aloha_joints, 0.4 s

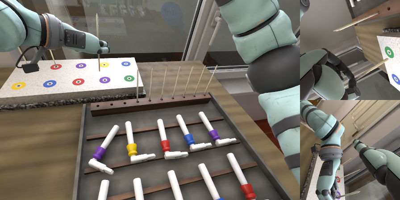R joints 115 44 -35 74 123 -98 23, 626 -10 295, 10 22 -97, 39 89 24, 25, tips 46 87 63, 22 121 81, 3 129 86. L joints 99 53 -50 92 102 -49 -60, 692 9 182, 82 -30 -48, 34 94 0, 0, tips 15 -32 90, 16 -43 92, 5 -37 57. Torso joints 73. Base. Head -14 23. Camera 288 -22 376, 67 -23 -71, -23 -97 10
[1.729, 0.932, -0.867, 1.607, 1.789, -0.847, -1.052, 0.00, 0.015, -0.032, 0.090, 0.016, -0.043, 0.092, 0.005, -0.037, 0.057, 2.006, 0.760, -0.609, 1.292, 2.148, -1.704, 0.402, 0.31, 0.046, 0.087, 0.063, 0.022, 0.121, 0.081, 0.003, 0.129, 0.086, 0.073, 0.000, 0.000, 0.000, -0.248, 0.401]

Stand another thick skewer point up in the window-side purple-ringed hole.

[1.752, 0.891, -0.856, 1.344, 1.757, -0.852, -1.111, 0.00, 0.015, -0.035, 0.089, 0.016, -0.041, 0.090, 0.005, -0.037, 0.056, 2.007, 0.760, -0.609, 1.292, 2.149, -1.705, 0.403, 0.31, 0.047, 0.087, 0.063, 0.022, 0.121, 0.082, 0.003, 0.128, 0.087, 0.073, 0.000, 0.000, 0.000, -0.246, 0.401]
